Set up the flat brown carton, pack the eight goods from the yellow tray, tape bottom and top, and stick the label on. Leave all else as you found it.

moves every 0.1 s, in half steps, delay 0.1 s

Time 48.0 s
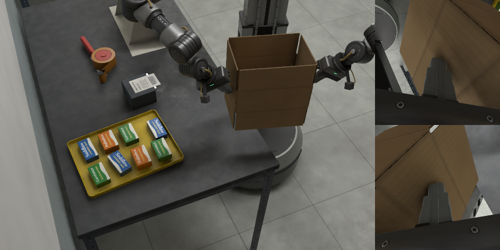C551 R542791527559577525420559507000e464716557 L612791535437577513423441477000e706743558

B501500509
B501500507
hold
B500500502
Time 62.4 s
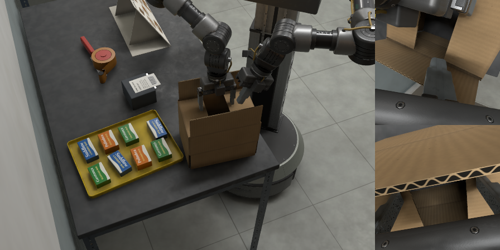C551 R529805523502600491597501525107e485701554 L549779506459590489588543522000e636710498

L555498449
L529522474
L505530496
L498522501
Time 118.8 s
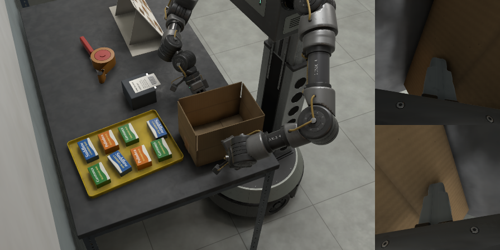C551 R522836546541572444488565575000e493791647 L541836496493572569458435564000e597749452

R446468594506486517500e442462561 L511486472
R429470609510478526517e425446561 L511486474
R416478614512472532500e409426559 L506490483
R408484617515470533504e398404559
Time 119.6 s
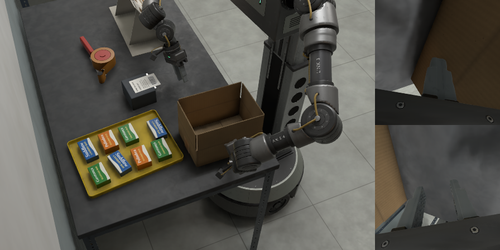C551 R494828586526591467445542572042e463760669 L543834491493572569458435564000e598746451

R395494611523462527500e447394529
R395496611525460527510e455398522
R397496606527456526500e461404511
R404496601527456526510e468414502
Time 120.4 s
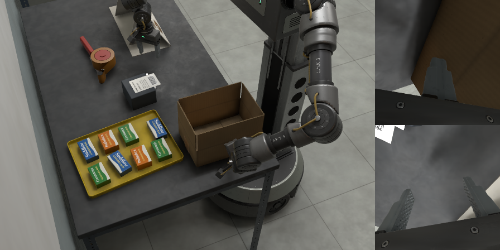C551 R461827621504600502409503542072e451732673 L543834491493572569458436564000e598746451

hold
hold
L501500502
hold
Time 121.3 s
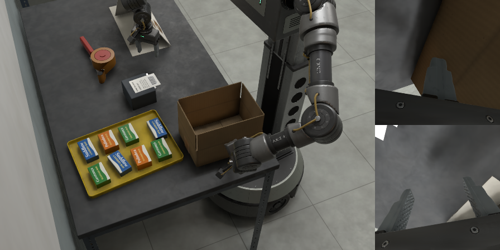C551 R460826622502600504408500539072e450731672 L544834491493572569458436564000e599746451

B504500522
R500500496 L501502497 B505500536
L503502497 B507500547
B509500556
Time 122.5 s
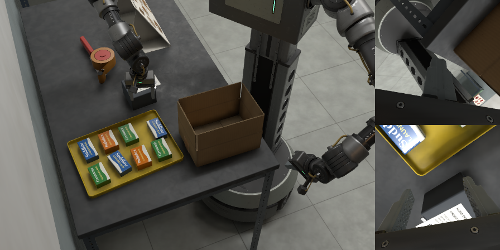C551 R460827547500600505401500488072e426731586 L598834477459572556431436533000e666746470

B511501571
B510501564
B508501555
B507501544
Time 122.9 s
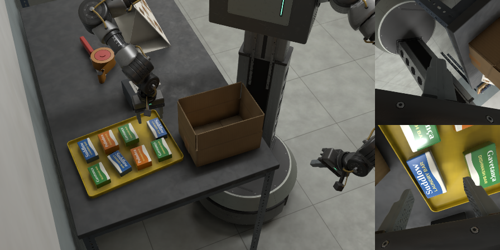C551 R469827522499600505405500469072e428731553 L618834479449572547426435520000e686746484

B506500533
R497500503 L496498501 B504500520
R497500503500502500500 L496500500500502500500 B501500509
R497500503
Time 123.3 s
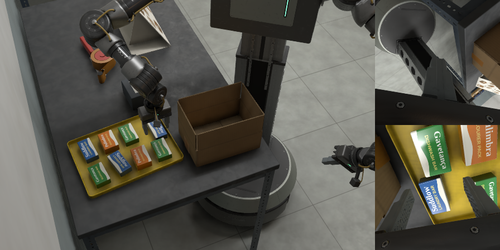C551 R473827514498600505407500463072e431731542 L624834480446572543425435515000e692746490

hold
hold
hold
hold
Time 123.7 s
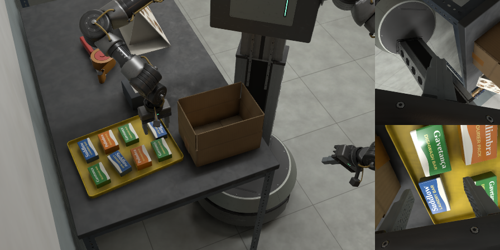C551 R473827514498600505407500463072e431731542 L624834480447572544425435516000e692746490

R505520485500498500500
R513540472
R518566463500496500500
R518578463500496500500
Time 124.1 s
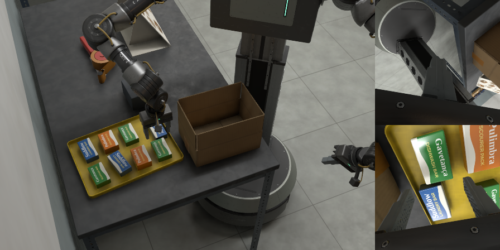C551 R475833510498600505408501462072e434735539 L624834480447572544425435516000e692746490

R511576474
R505560490498498501500
R500548500
R499540503
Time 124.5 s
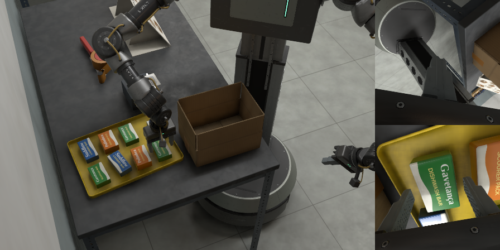C551 R476846507498600505408500460072e440743537 L624834480447572544425435516000e692746490

R500526500
hold
hold
R500498500500500500476
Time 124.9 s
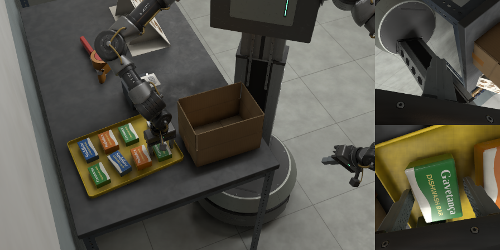C551 R477850507498600505408500460072e441745537 L624834480447572544425435516000e692746490

hold
hold
hold
hold
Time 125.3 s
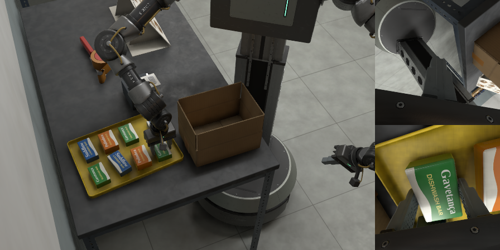C551 R476849507498600505408500460056e440745537 L624834480447572544425435516000e692746490

hold
R500500500500500500492
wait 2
R500472500e492478497
R500440500e483460496
R506404493500494500500e479440491
R513382490500486500500e485430482
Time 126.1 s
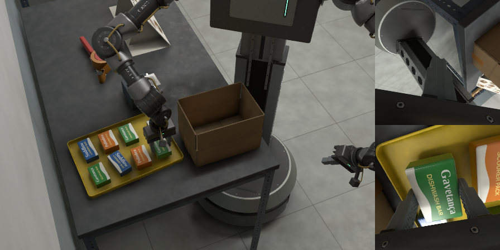C551 R476842506498600505408500460056e439742536 L624834480447572544425435516000e692746490

R529364480500476500500e499402460
R544356470502470499500e517376440
R559360464502466499500e540358427
R569364463503464501500e554362430 Le500500500
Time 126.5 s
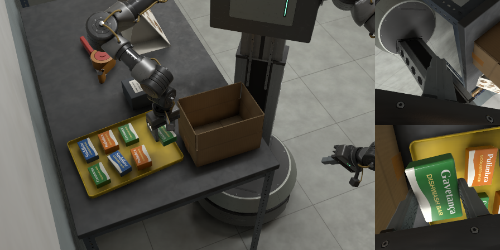C551 R482817502498600504416500446056e438724530 L624834480447572544425435516000e692746490

R579370467503462501500e567364435
R587372471502458499500e576372447
R597376480502452499500e585374454
R606384491502446499500e591388463
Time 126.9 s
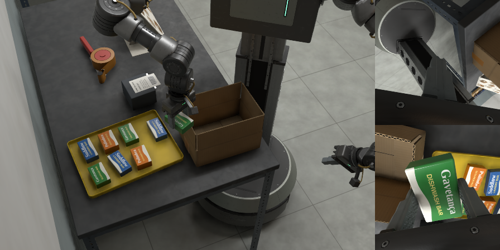C551 R500789496496600504436501423056e454693516 L624834480447572544425435515000e692747490

R614394507502442499500e593404468
R621410530504434499500e597420473
R618438562504430499500e596442476
R613468587504426499500e603464473
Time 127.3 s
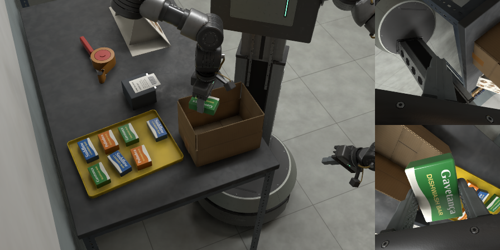C551 R523771500495600504474502404056e472676510 L624834480447572544425435515000e692746490

R593514608504430499500e598500466
R574550615504436499500
R552590606504446499500
R536612587504456499500
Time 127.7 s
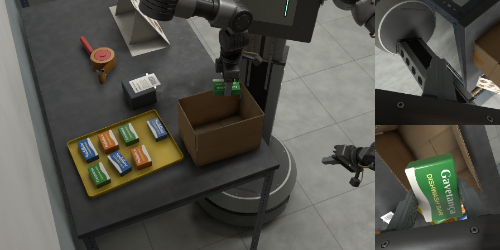C551 R538779521494600503516504401056e492681502 L624834480447572544425435516000e692746490

R522636562504466500500
R511646541504478500500
R505652524507488502500
R502652516508496503500
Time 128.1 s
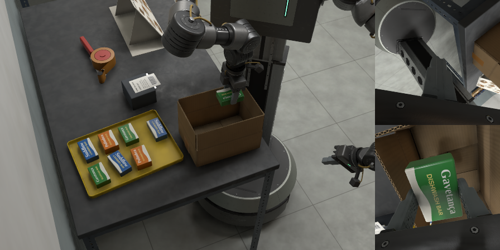C551 R542807530493600506533508406056e502709497 L624834480447572544425435516000e692746490

R502648512508500503500
R504636511508500503500
R502608512507500502500
R502580512507500502500e494580524
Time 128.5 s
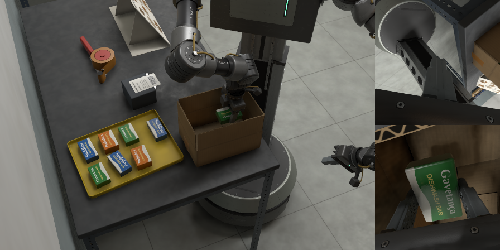C551 R542833532490599512534514407056e503734501 L624834480447572544425435516000e692746490

R503562514507502502500e489574526
R503554514508502503500
R502544510
R500534504503500501510
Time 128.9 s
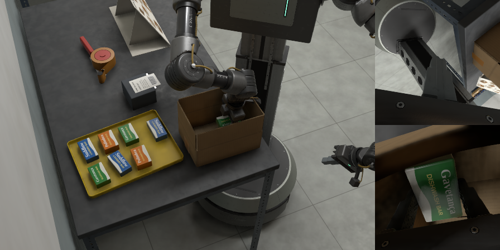C551 R543845535489598516533519408056e502746505 L624834480447572544425435516000e692746490

R501520502500500500508
hold
hold
hold
hold
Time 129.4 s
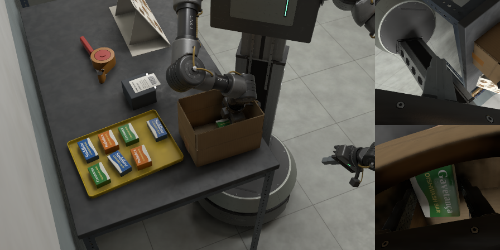C551 R543847535488598516533519408064e502748506 L624834480447572544425435516000e692746490

R502476495
R505448492
R502420489497500499500
R498400488492500497500
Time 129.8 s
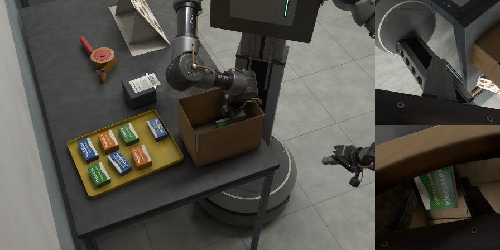C551 R544839534489598516533519407064e502742503 L624834480447572544425435516000e692746490

R494376485490500495500e494392468
R492358484488500496500e506354466
R492348484488500496500e507340474
R488348481488502496500e496336489 Le499500498
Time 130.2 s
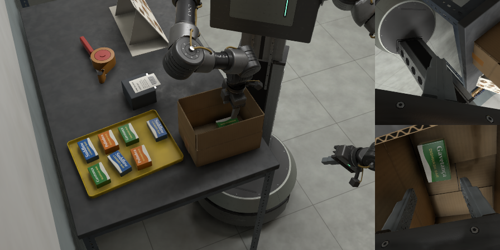C551 R542813531492599508533510406064e502717498 L624834480447572544425435515000e692746490

R477362464490512497500e470334505
R458378441493524498500e435344521
R434420414497534499500e397396533
R415458396500538500500e371448537
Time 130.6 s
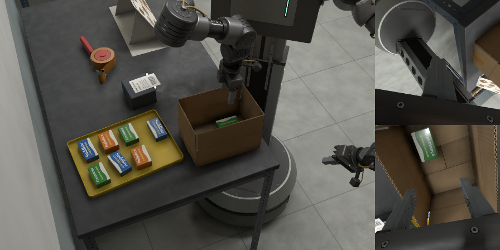C551 R537791523494600503524504403064e496694499 L624834480446572544425435516000e692746490

R395492390500540500500
R383508393498540501500
R379524409496540501500
R373534421496540501503
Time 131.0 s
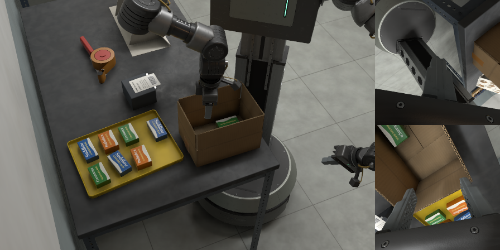C551 R514790500495600504494504400064e467690509 L624834480447572544425435516000e692746490

R368542435496540501500
R361548446498538501500
R356554461498538501500
R356556472498538501500
